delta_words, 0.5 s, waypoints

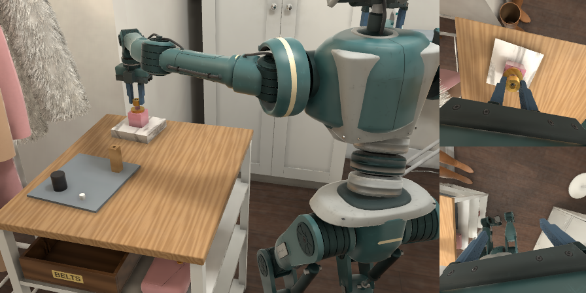R 498 348 1346, 0 100 0, 97 0 24, 110. L -283 580 1353, -1 100 0, 96 1 -28, 27. Base. Camera 700, 0 49 87, 100 0 0

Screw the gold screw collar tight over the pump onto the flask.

L down 11 tipaway 0 close 27 B500500500
